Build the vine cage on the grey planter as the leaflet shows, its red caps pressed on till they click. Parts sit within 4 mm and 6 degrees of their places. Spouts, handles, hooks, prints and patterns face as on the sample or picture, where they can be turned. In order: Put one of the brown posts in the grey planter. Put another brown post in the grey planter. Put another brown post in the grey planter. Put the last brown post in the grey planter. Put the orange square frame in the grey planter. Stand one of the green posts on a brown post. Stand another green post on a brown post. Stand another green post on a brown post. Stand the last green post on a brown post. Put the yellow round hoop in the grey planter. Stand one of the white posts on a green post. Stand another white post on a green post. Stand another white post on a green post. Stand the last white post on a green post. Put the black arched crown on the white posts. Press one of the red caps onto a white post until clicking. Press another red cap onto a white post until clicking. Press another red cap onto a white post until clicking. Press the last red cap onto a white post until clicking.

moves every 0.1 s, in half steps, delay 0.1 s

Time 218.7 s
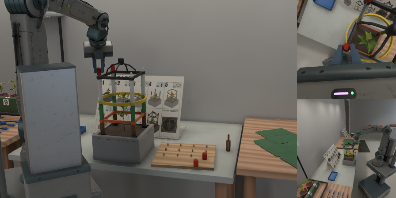C513 R448559626492590543598500518018e413489524

R498542506
R498544506
hold
hold
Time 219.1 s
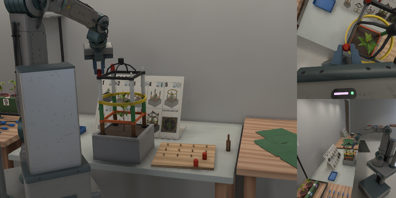C513 R448561626492589546598499517018e414489524

R497524501
R499508497
R499502497
R499502497496500499519
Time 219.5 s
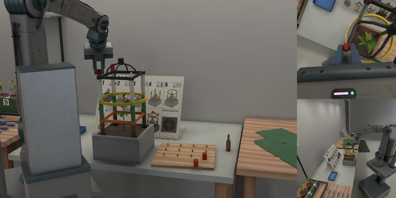C513 R448561626492589545598500517018e413489523

R498500499
hold
hold
R501498498
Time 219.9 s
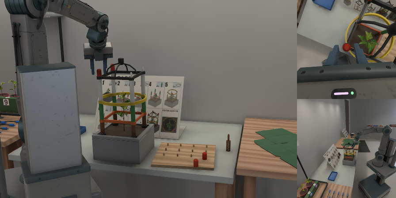C513 R448561626492590543598500517037e413489524

R501486498
R502470497
R513452487
R531446473498502499500
